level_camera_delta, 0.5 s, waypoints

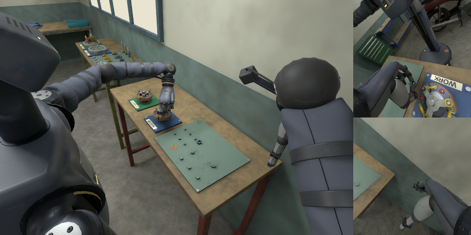R 247 316 303, 0 100 0, 83 0 56, 96, tips 15 -12 123, 21 106 124, 4 106 125, -13 107 122, -28 104 102. L -66 580 822, 0 100 0, 11 0 99, 2, tips 17 -34 107, 20 -57 108, 6 -45 63, -10 -43 56, -22 -42 51. Base. Camera 672, 0 60 80, 100 0 0

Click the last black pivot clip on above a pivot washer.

R500500500 L458512573501472501498t501491496i501508496m500500500r500500500l500500500 B500500500
